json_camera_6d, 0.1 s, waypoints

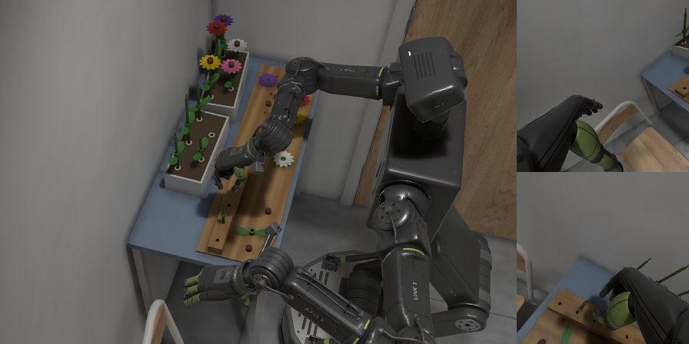R -83 39 1609, -11 73 67, -96 -25 11, 11, tips 15 29 124, 15 65 126, 6 43 74, -10 40 67, -22 39 60. L -83 261 1283, -5 60 80, 97 23 -11, 96, tips 15 12 123, 21 -106 124, 4 -106 125, -13 -107 122, -28 -104 102. Base. Camera 2254, 5 -60 -80
{"right": {"position": [-0.083, 0.039, 1.609], "rotation": [-0.244, 0.634, -0.734, -0.963, -0.246, 0.108], "gripper": 0.011, "thumb": [0.015, 0.029, 0.124], "index": [0.015, 0.065, 0.126], "middle": [0.006, 0.043, 0.074], "ring": [-0.010, 0.040, 0.067], "little": [-0.022, 0.039, 0.060]}, "left": {"position": [-0.083, 0.261, 1.283], "rotation": [0.247, -0.765, 0.594, 0.968, 0.226, -0.111], "gripper": 0.096, "thumb": [0.015, 0.012, 0.123], "index": [0.021, -0.106, 0.124], "middle": [0.004, -0.106, 0.125], "ring": [-0.013, -0.107, 0.122], "little": [-0.028, -0.104, 0.102]}, "base": [0.000, 0.000, 0.000]}

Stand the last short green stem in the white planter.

{"right": {"position": [-0.082, 0.041, 1.608], "rotation": [-0.245, 0.632, -0.735, -0.963, -0.247, 0.109], "gripper": 0.010, "thumb": [0.014, 0.029, 0.124], "index": [0.015, 0.065, 0.126], "middle": [0.006, 0.043, 0.075], "ring": [-0.010, 0.040, 0.067], "little": [-0.021, 0.039, 0.060]}, "left": {"position": [-0.083, 0.261, 1.283], "rotation": [0.247, -0.765, 0.594, 0.968, 0.227, -0.111], "gripper": 0.096, "thumb": [0.015, 0.012, 0.123], "index": [0.021, -0.106, 0.124], "middle": [0.004, -0.106, 0.125], "ring": [-0.013, -0.107, 0.122], "little": [-0.028, -0.104, 0.102]}, "base": [0.000, 0.000, 0.000]}
